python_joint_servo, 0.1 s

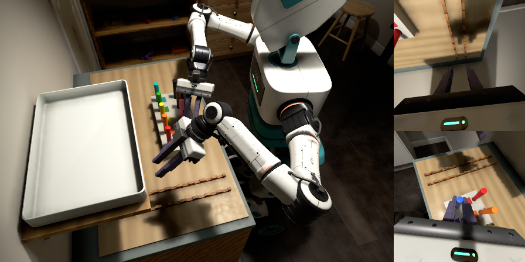R joints 104 20 -87 110 -88 59 22, 398 118 142, 18 57 -81, 95 -30 0, 18. L joints 135 70 -111 127 -106 82 -111, 495 329 202, 66 15 -73, -22 98 0, 39. Torso joints 234. Base. Camera 403 792 929, -3 -64 -77, -100 4 0
right.servo_j([1.809, 0.346, -1.515, 1.924, -1.538, 1.023, 0.383])
right.gripper.move(0.018)
left.servo_j([2.352, 1.216, -1.944, 2.214, -1.842, 1.428, -1.943])
left.gripper.move(0.039)
torso.move(0.234)
base.move(0.000, 0.000, 0.000)

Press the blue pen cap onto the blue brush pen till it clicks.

right.servo_j([1.813, 0.333, -1.518, 1.910, -1.519, 1.045, 0.376])
right.gripper.move(0.000)
left.servo_j([2.353, 1.214, -1.943, 2.210, -1.839, 1.429, -1.946])
